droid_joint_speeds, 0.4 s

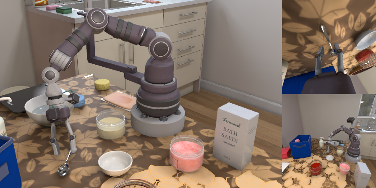R joints 43 62 36 84 11 41 -73, 312 -39 34, 12 37 -92, -68 70 20, 32. Camera 645 576 492, -64 -65 -41, -71 70 1

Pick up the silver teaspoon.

[0.04, 0.00, 0.01, 0.04, -0.04, -0.03, -0.01, 0.65]
